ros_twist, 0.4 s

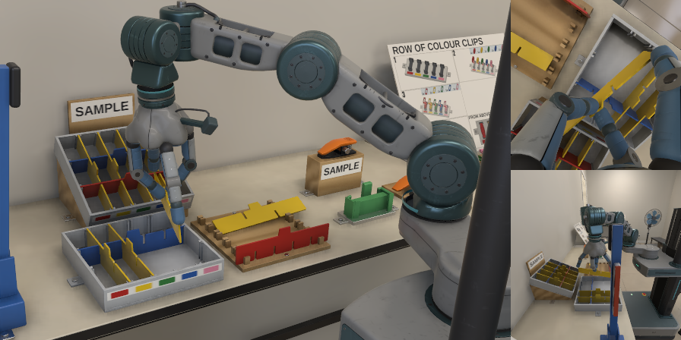R 494 310 132, 3 -10 -99, 22 97 -9, 0, tips 0 -8 156, 98 0 155, 0 8 157, -98 0 155. Camera -513 776 636, 78 -50 -39, -52 -85 5

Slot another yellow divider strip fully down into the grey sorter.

twist: {linear: {x: -0.034, y: 0.069, z: -0.041}, angular: {x: 0.19, y: -0.03, z: 0.47}}
gripper: {position: 0.000}
thumb: {thumb_x: 0.000, thumb_y: 0.000, thumb_z: 0.000}
index: {index_x: 0.000, index_y: 0.000, index_z: 0.000}
middle: {middle_x: 0.000, middle_y: 0.000, middle_z: 0.000}
ring: {ring_x: 0.000, ring_y: 0.000, ring_z: 0.000}
